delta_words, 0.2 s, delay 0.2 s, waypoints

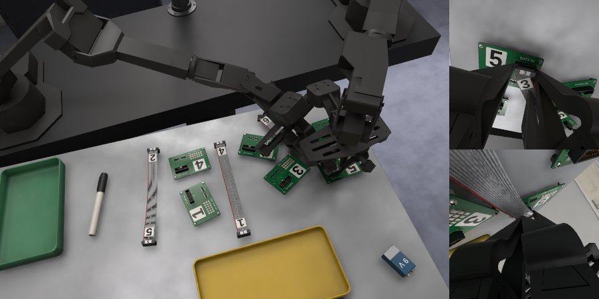R 129 596 371, 67 52 -53, 72 -26 64, 0. L 156 603 351, -2 100 6, -95 0 -33, 27. Camera 630, -8 83 55, 100 9 0

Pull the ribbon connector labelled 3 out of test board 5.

R right 4 down 4 near 3 tipaway 0 L left 2 down 1 near 1 ccw 2 close 10
